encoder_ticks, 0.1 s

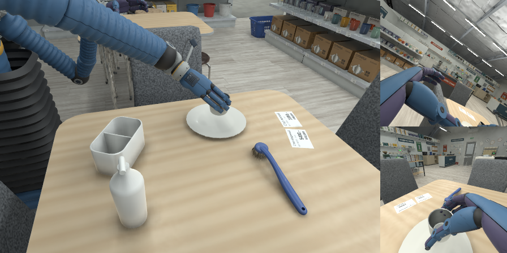R joints -40 134 26 100 -133 55 -15, 897 -497 856, 66 13 -74, 22 -98 3, 71, tips 15 -3 143, 23 82 142, 6 84 142, -11 79 137. L joints 40 14 -19 134 20 -61 90, 674 12 1042, 40 -91 -10, -90 -38 -23, 116, tips 15 27 139, 23 -111 142, 6 -111 142, -11 -111 137. Torso joints 212. Camera 601 -1165 1282, 22 77 -60, 96 -27 1
1595,3572,2348,3189,530,2670,1877,71,15,-3,143,23,82,142,6,84,142,-11,79,137,2506,2211,1830,3576,2270,1357,3072,116,15,27,139,23,-111,142,6,-111,142,-11,-111,137,212

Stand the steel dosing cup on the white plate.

1573,3566,2357,3183,482,2617,1868,55,15,11,146,22,69,140,6,76,141,-11,75,137,2504,2211,1830,3577,2270,1359,3071,116,15,27,139,23,-111,142,6,-111,142,-11,-111,137,213
